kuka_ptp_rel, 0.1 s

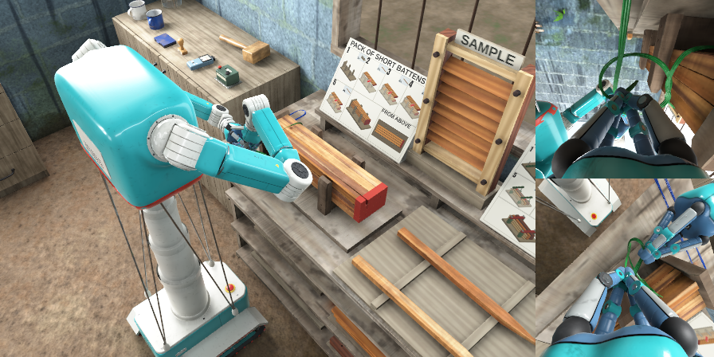R joints 44 33 -55 115 59 -90 72, 356 -78 983, 2 24 -97, 100 7 4, 0, tips 0 -6 126, 4 0 127, 0 7 128, -5 0 127. L joints 34 28 -67 74 -24 42 20, 376 -25 939, -5 -100 -7, 65 2 -76, 0, tips 0 1 123, 7 0 128, 0 -5 127, -7 0 128. Torso joints 592. Base. Camera -325 -1128 2093, 40 58 -71, 78 -62 -6

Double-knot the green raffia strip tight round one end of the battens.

L: PTP_REL {A1 0.13, A2 -0.67, A3 -0.15, A4 -0.28, A5 -0.04, A6 -0.46, A7 0.15}
